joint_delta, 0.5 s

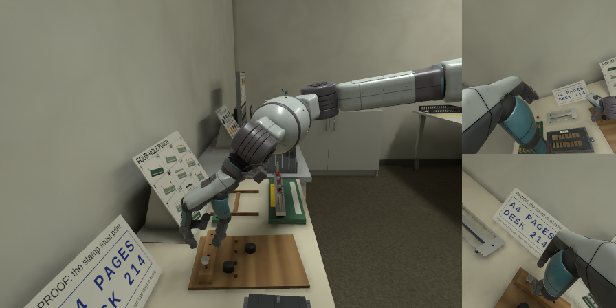R joints 107 31 -91 86 47 -64 66, 896 -69 108, 4 -1 -100, 100 -1 4, 17, tips 21 32 153, 23 85 155, 9 54 93. L joints 136 41 -71 99 76 -103 61, 725 150 589, 0 0 -100, -99 -12 0, 119, tips 22 14 152, 30 -130 154, 6 -130 154. Torso joints 448. Camera 868 541 479, -7 -96 -26, -100 8 -4

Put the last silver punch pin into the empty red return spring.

R486500499495485511505499t500500500i500500500m500500500 L500499500500500500500500
